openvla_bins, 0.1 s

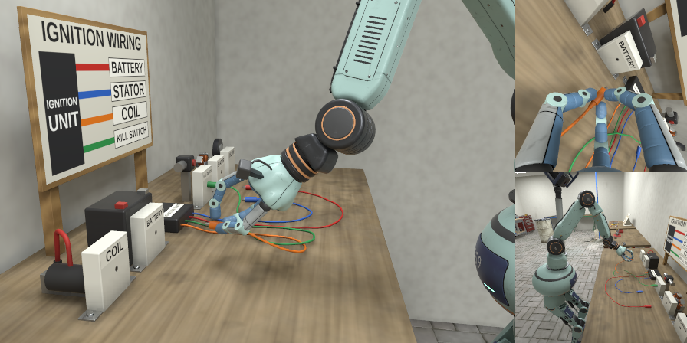R -58 81 715, -74 58 34, -9 -59 81, 14, tips 0 -16 145, 12 7 145, -13 8 145. Base. Camera 317, 0 -97 -23

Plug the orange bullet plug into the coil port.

124 123 112 128 126 127 22 128 128 128 128 128 128 128 128 128 128 128 128
